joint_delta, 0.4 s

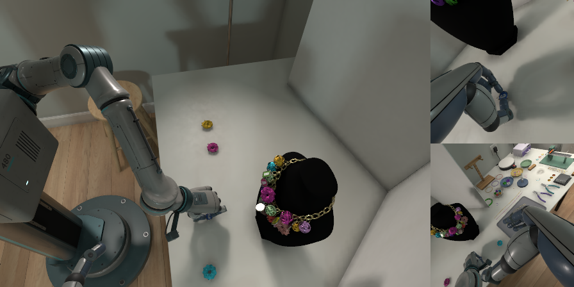R joints 153 84 74 110 -44 -109 137, 471 -312 351, 37 69 -62, 61 -68 -40, 93, tips 15 -10 122, 21 103 119, 4 105 123, -13 105 119, -28 101 98. L joints 121 -10 48 78 73 66 -97, 589 -109 4, 3 0 -100, -98 -22 -3, 0, tips 18 -33 104, 18 -62 105, 7 -33 73, -8 -29 67, -17 -31 59. Torso joints 624. Camera 594 -355 764, 3 55 -84, 100 -4 1

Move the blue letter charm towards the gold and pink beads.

L555572492604489500528501t500496498i501505498m500500500r500500498l500500501
